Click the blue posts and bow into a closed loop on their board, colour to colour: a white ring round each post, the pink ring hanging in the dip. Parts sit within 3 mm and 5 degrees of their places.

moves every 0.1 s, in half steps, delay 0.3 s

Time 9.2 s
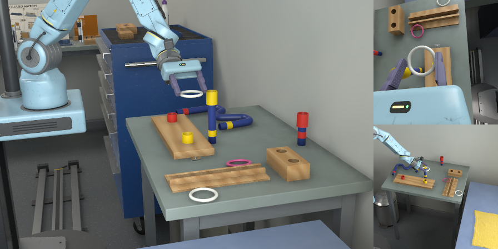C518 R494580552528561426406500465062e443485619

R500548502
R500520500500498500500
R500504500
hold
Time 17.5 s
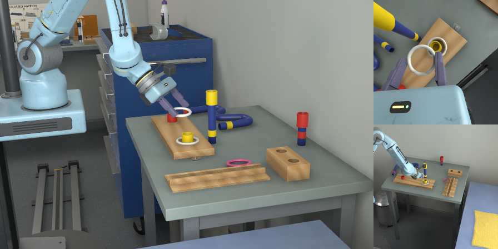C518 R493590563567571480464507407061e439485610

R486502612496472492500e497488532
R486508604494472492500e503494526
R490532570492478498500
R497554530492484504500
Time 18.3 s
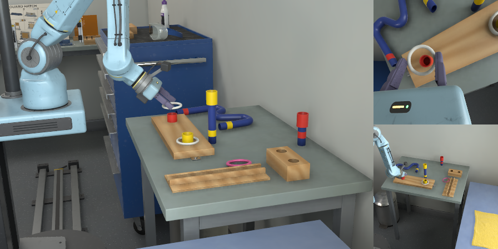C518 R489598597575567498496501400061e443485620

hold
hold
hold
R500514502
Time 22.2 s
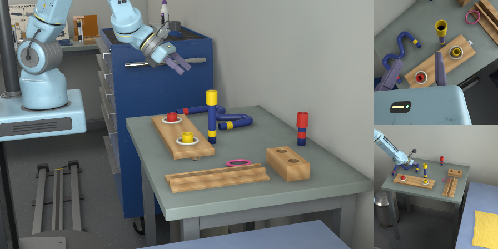C518 R501565571574564478475495403072e426473621

R549502404496514498500
R549510404496512498500
R549522408496512498500
R545542416496514498500
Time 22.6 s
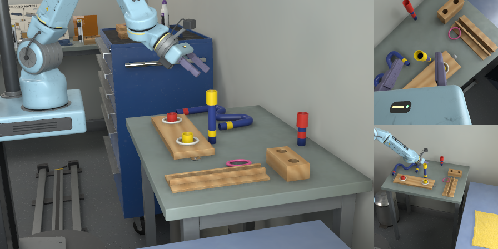C518 R512563550572562469465494406072e434481611

R541560423496514498500
R534578437496514498500
R526590451496514498500
R521600463496512496500
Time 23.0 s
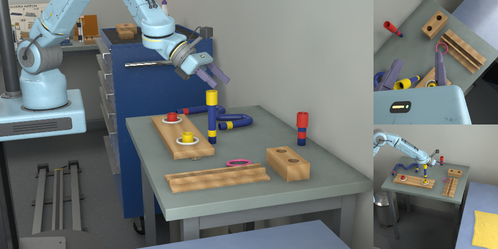C518 R521568533569561461457492410072e442490603

R517600469496512496500
R513592474496512498500
R507574482496508500500
R502546490498504500500
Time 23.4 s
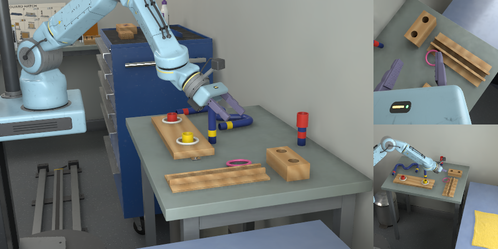C518 R527586521566559453448491415072e455508598

R502520496
hold
R500504502500500500500
hold
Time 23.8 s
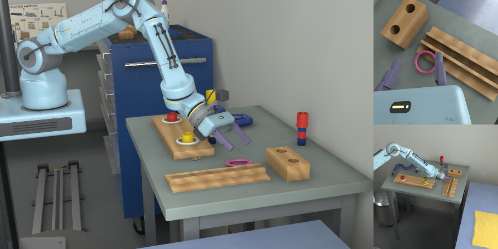C518 R528601516563557447442490419072e464523598

hold
hold
R498520500
R498538498
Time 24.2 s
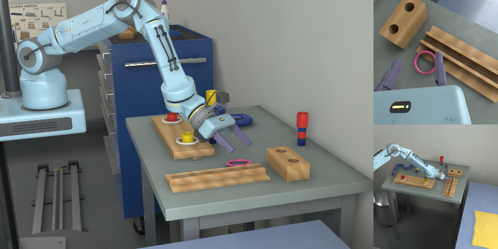C518 R529602516563557447442490419072e464524599

R498544496
R498534496
R500522500
R504510504500502500486
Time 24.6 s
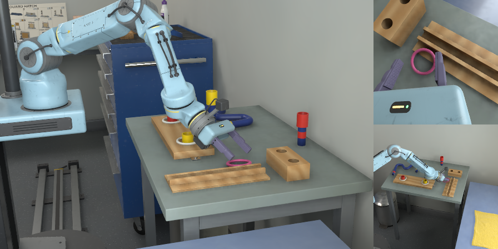C518 R528607516563557447442490419072e465527598

R504504504
Re500500500
R498502498498500500500
hold
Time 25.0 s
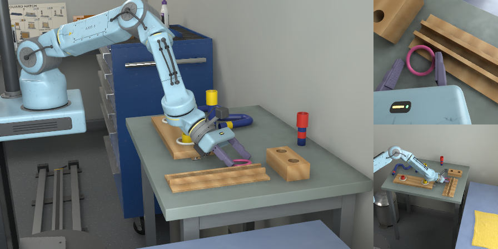C518 R529611516563557447441490420066e467531599

R500502500500500500495
hold
R500498500
R498482502
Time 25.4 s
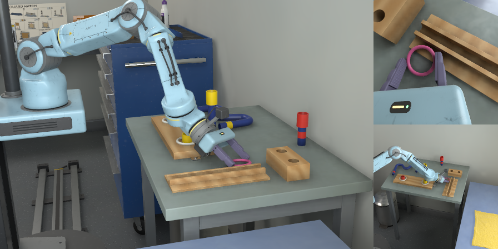C518 R529611516563556447441490420062e467531599

R492462508
R477454525502494502500
R460458543502488502500
R446460558504484502500e471424521
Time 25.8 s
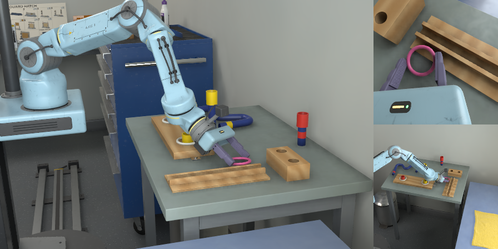C518 R528607517563557447441490420062e466528600

R438462568504484504500e463418521
R433464572506482504500e459420521
R435466574506482502500e459426523
R437470578506482502500
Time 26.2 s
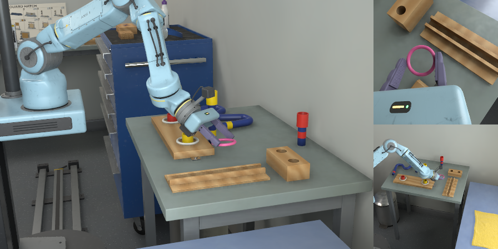C518 R519599527567558454449491415062e462516603

R441474584506480504500
R447482590504480504500
R455492592504482502500
R463502599506482502500
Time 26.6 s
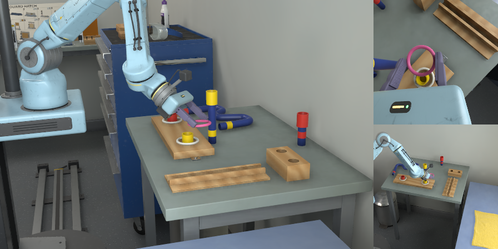C518 R505592543571561465461493408062e454500608

R468508603506480502500
R474514603506480504500
R478520603504482504500
R482524605504482502500
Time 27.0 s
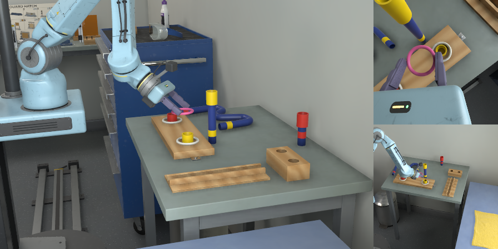C518 R495591563574563477474495404062e448490616

R484524602504482502500
R487528584504482502500
R490530560504486502500e514512504
R495520532504492502500
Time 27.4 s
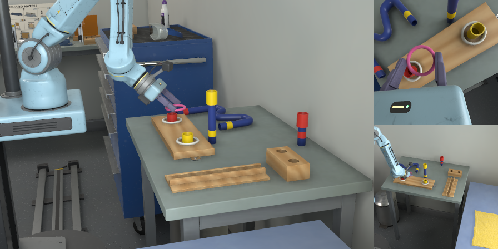C518 R490596588575566491489498401062e448488625

R498508514
hold
R500502500
hold
